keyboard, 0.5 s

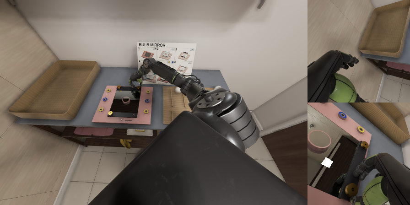R -130 574 550, 0 100 0, -99 0 12, 37, tips 9 18 125, 24 71 125, 6 71 125, -10 40 66, -22 39 59. L -487 169 39, 0 100 0, 70 0 -72, 96, tips 15 12 123, 21 -106 124, 4 -106 125, -13 -107 122, -28 -104 102. Base. Head -44 55. Camera 619, 0 82 57, 100 0 0

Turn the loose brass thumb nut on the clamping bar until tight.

R> d28 r1 w7 x5 thumb 1 1 0 L> s1 B 0 0 0.1
